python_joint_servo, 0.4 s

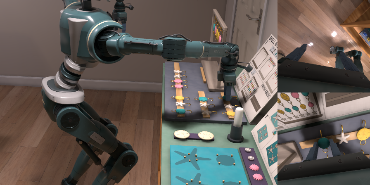R joints 108 63 -119 79 99 -75 -139, 511 -455 50, 8 -1 -100, -47 -88 -3, 38. L joints -4 108 5 111 107 -84 22, 362 431 130, 0 0 -100, 0 -100 0, 110. Torso joints 276. Base. Camera -469 -1621 722, 39 82 -41, 91 -42 2
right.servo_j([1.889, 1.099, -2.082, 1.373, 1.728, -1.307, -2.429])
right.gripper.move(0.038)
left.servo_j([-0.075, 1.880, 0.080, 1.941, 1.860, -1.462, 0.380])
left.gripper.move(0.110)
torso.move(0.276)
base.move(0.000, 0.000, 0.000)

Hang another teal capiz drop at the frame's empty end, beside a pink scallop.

right.servo_j([2.079, 1.290, -2.098, 1.785, 1.419, -1.288, -2.147])
right.gripper.move(0.032)
